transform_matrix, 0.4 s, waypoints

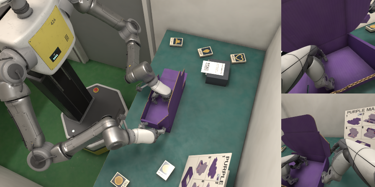R 647 -145 121, -1 68 -73, 100 3 2, 44, tips 12 10 130, 16 93 132, 7 47 80, -11 43 71. L 624 14 16, 2 -26 -97, -100 -9 0, 41, tips 13 -12 130, 16 -91 132, 7 -47 80, -11 -43 71. Base. Camera 874 -486 1188, -29 39 -87, 91 39 -13
right matrix: -0.036 0.999 -0.007 0.647 0.734 0.031 0.678 -0.145 0.678 0.019 -0.735 0.121; gripper: 0.044; thumb: 0.012 0.010 0.130; index: 0.016 0.093 0.132; middle: 0.007 0.047 0.080; ring: -0.011 0.043 0.071
left matrix: 0.089 -0.996 0.023 0.624 -0.961 -0.092 -0.260 0.014 0.261 0.002 -0.965 0.016; gripper: 0.041; thumb: 0.013 -0.012 0.130; index: 0.016 -0.091 0.132; middle: 0.007 -0.047 0.080; ring: -0.011 -0.043 0.071
base: 0.000 0.000 0.000

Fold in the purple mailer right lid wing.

right matrix: -0.182 0.968 0.172 0.629 0.769 0.031 0.639 -0.098 0.613 0.249 -0.750 0.112; gripper: 0.042; index: 0.017 0.090 0.132
left matrix: 0.085 -0.996 0.042 0.624 -0.961 -0.093 -0.259 0.015 0.261 -0.018 -0.965 0.005; gripper: 0.045; thumb: 0.012 -0.008 0.132
